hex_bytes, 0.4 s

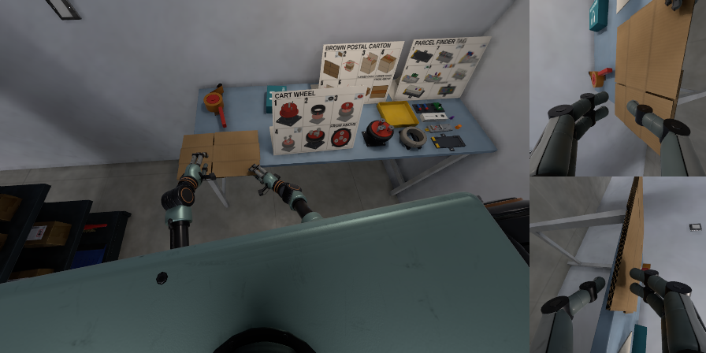R -52 805 411, -71 34 62, -26 -94 22, 33, tips 0 -26 145, 12 25 146, -12 24 146. L -246 651 380, 6 51 86, 3 86 -51, 25, tips 0 21 145, 12 -21 147, -12 -20 147. Base. Camera 814, 0 90 43, 100 0 0

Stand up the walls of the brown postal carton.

7E681B84E800800800BB98008008008008008008008008007FF800804800800800CE0800800800800800800800800800800800800
